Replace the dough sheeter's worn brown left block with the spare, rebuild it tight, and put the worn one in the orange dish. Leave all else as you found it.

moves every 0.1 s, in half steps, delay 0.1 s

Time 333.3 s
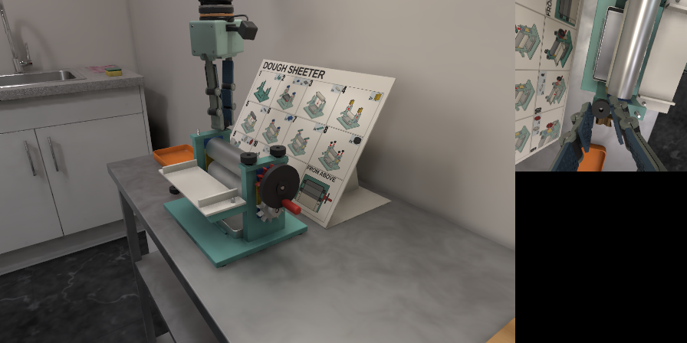C524 R484550427500600500443500418026e471444348

R500500500500610500500
R500500500500610500500
R500500500500612500500
R500500500500610500500
R500500500500608500500e479492512
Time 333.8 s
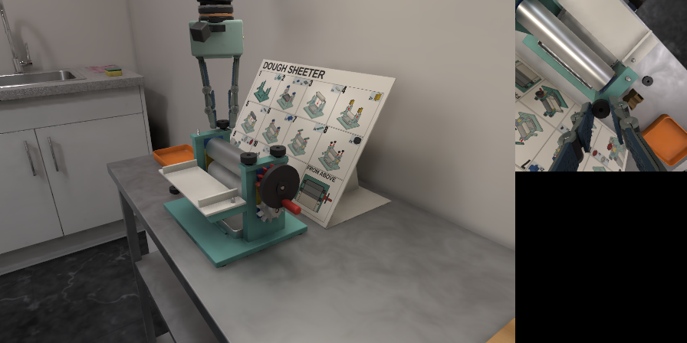C524 R484550427501600500402501519026e461439353

R500500500500610500500
R500500500500612500500
R500500500500610500500
R500502500500610500500
R500502500500610500500
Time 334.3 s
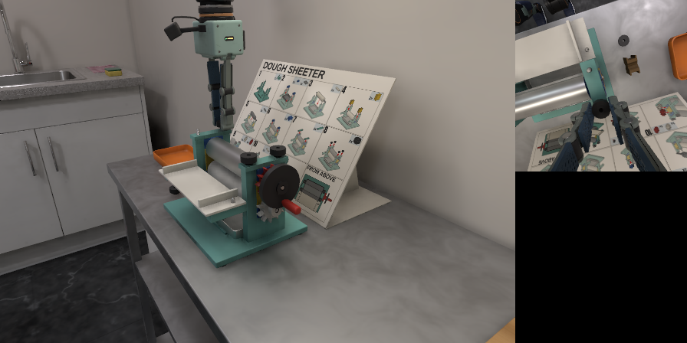C524 R484550427501600499458501591026e455438356

R500502500500610500500
R500502500502610499500
R500502500502610499500
R500502500500610500500
R500502500499612498500e478500510
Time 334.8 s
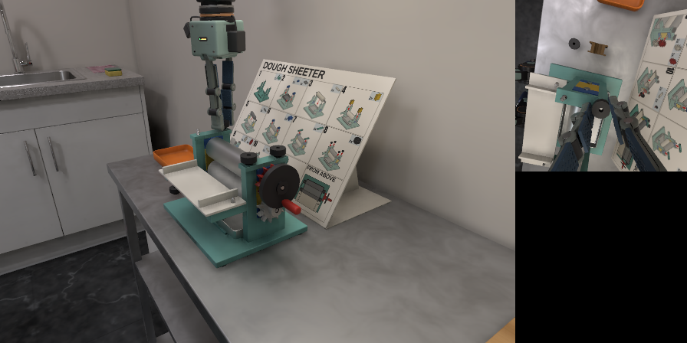C524 R484550427500600499557501582026e448437360

R500502500499608498500
R500502500499602498500
R500502500501566497500
hold
hold
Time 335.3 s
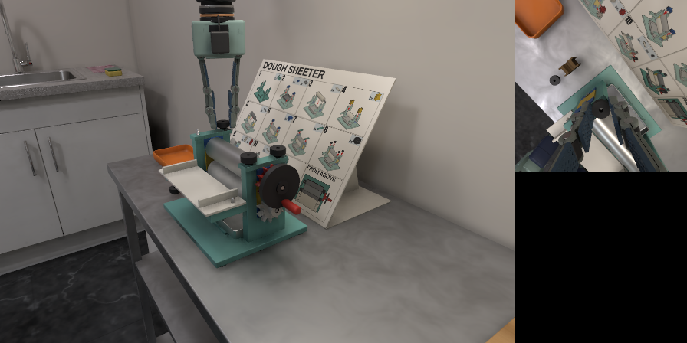C524 R484550428500600500599500515026e443437363

hold
R500502500500500500510
R500502500500494500500
R500500500499474498500
R500498500499452498500
R500498500500424500500
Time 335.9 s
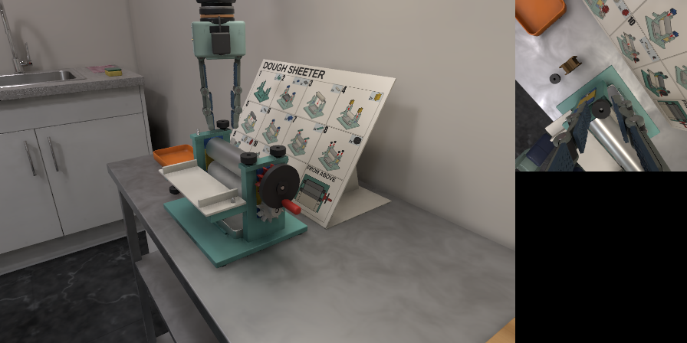C524 R484550427500600499597500523036e443437363

R500500500500402500500
R502500499500392500500
R500500500501388502500
R500500500501390502500
R500500500500390500500
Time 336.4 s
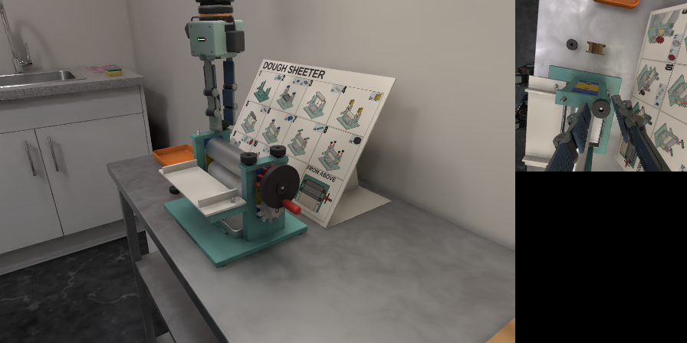C524 R484550427500600499543500590036e449437360

R500500500500390500500
R500500500500392500500e532506484
R502500499500392500500
R500500500500390500500
R500500500498390501500
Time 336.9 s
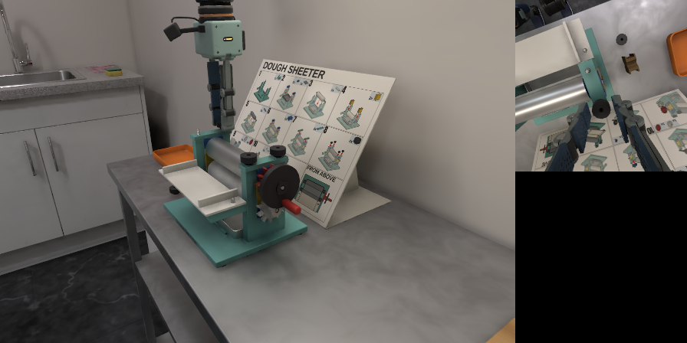C524 R484550427501600500443501582036e456438355

R500500500498392501500
R500500500500392500500
R500500500500390500500
R500500500500390500500
R500500500500392500500
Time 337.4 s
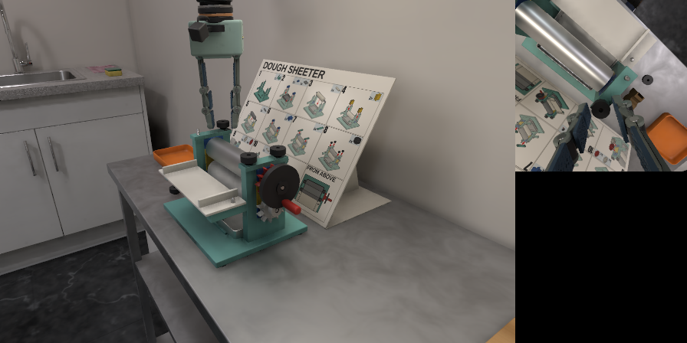C524 R484550427501600500402501481036e465441351

R500500500500392500500e535518485
R500500500500388500500
R503500501500390500500
R500500500498390501500
R500500500500392500500
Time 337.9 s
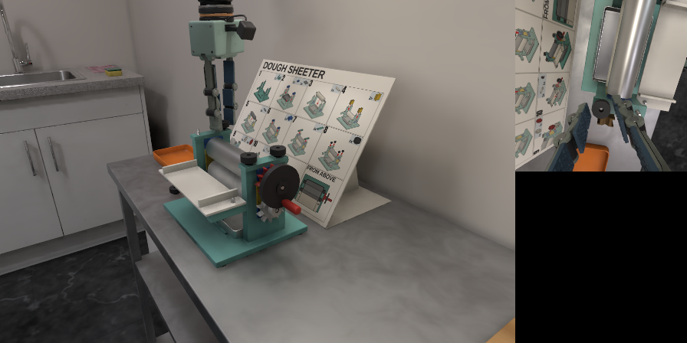C524 R484550427501600500457500410036e472445348

R500502500500390500500
R499500498500390500500
R500500500500398500500e531526490
R500500500500438500500
R500500500500478500500
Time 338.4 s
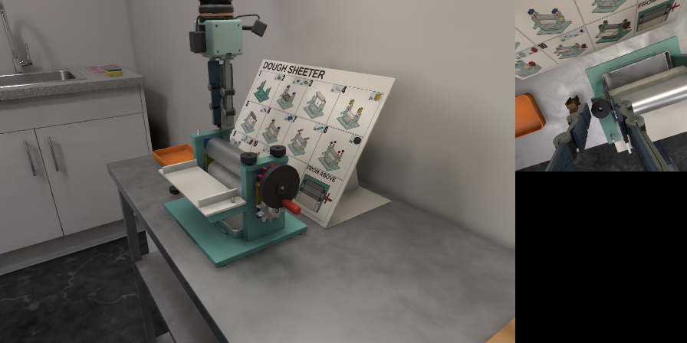C524 R484550427500600500560500420036e480452345

hold
hold
R500500500500502500464
R500500500500506500500
R500500500500524500500
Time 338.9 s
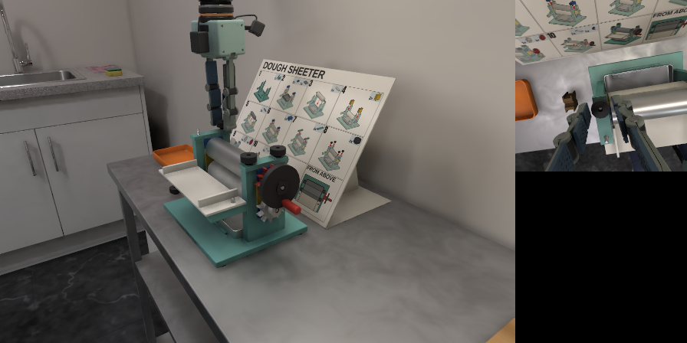C524 R484550427501600500562499421029e480451345

R502500499500548500500
R500500500500576500500
R500500500500600500500
R500502500500610500500
R500502500500610500500
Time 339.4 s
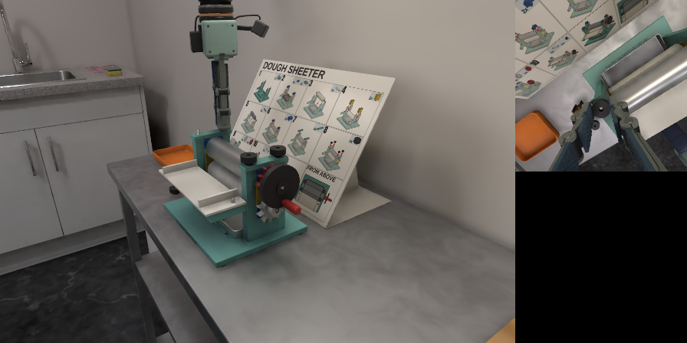C524 R484550427500600500500500400026e474446347

R502502499500608500500e475484509
R502502499500608500500
R502502499500608500500
R500502500500610500500
R500502500500608500500
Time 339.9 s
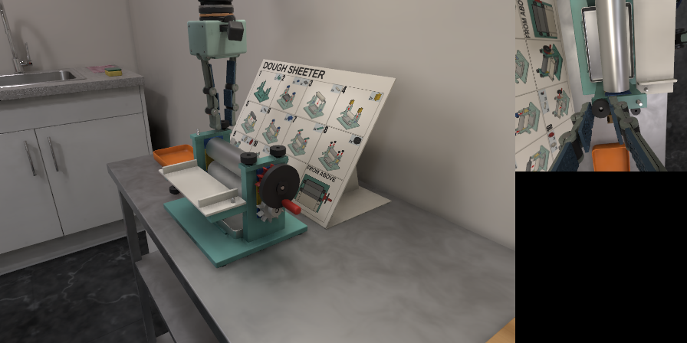C524 R484550427500600500419500441026e468443350

R500502500500610500500
R500502500500610500500
R500502500500608500500
R500502500500610500500e477494513
R500502500500610500500
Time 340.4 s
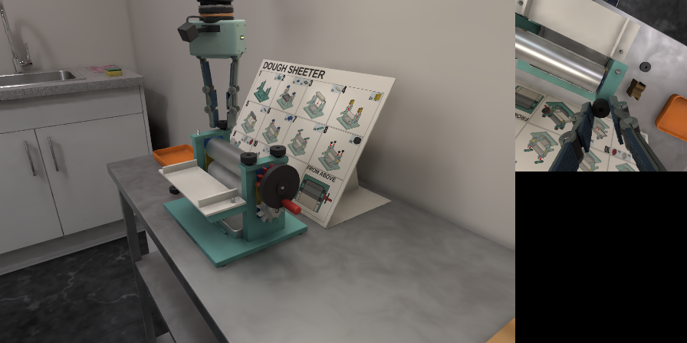C524 R484550427501600500413500549026e458439354

R500502500500610500500
R500502500500610500500
R500502500500610500500
R500502500500612500500
R500502500500608500500
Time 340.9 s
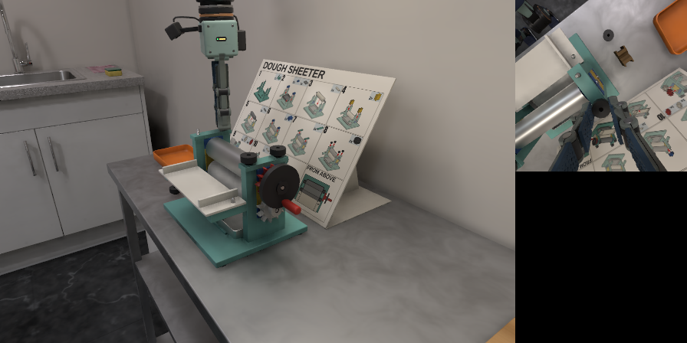C524 R484550427501600500488500599026e452437358

R500502500500610500500
R500502500500610500500
R500504500500610500500
R500504500499608498500e482500513
R500504500499604498500
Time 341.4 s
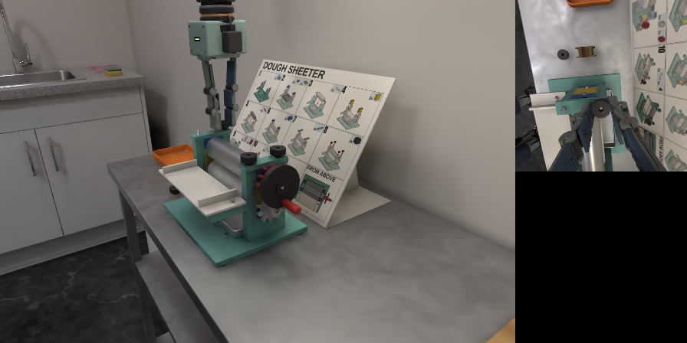C524 R484550427500600500586500552026e445437362

R500504500500564500500
hold
hold
hold
R500504500500498500511
